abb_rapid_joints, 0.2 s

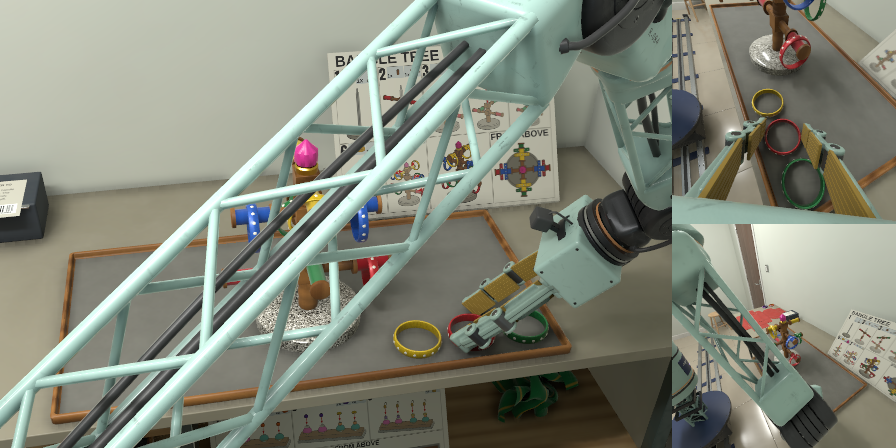R joints 57 60 83 39 62 -143, 627 -577 840, 31 53 -79, 87 -50 1, 71. Torso joints 144. Camera -222 -197 1642, 80 -16 -57, -19 -98 1
MoveAbsJ [57.0,60.2,83.2,38.6,62.3,-143.5], vmax, fine, tool0;
g_MoveTo 71.1;
Set_torso [144.4];

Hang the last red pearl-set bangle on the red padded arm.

MoveAbsJ [57.0,59.7,83.3,38.5,62.5,-143.3], vmax, fine, tool0;
g_MoveTo 61.3;
